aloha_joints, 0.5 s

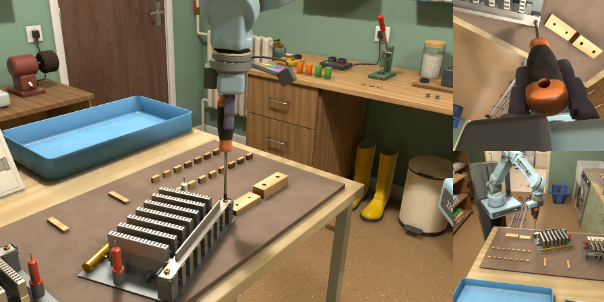R joints -12 37 -8 78 -16 75 -22, 646 75 222, 3 0 -100, 8 -100 0, 31. Torso joints 582. Base. Camera 616 791 476, 4 -92 -40, -100 -5 1
[-0.210, 0.649, -0.137, 1.354, -0.281, 1.312, -0.384, 0.43, 0.582, 0.000, 0.000, 0.000]

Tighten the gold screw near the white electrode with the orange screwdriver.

[-0.358, 0.733, -0.426, 1.267, -0.121, 1.404, 0.579, 0.31, 0.581, 0.000, 0.000, 0.000]
